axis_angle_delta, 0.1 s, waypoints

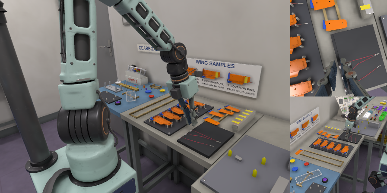R 423 -52 48, 22 -13 -97, -1 -99 13, 13. Base. Camera -116 -423 423, 59 71 -38, 75 -66 -7

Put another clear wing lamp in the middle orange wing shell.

position: -0.3 0.6 -1.3; rotation: -0.94 -0.02 -0.35 10.7
base: 0.0 0.0 0.0
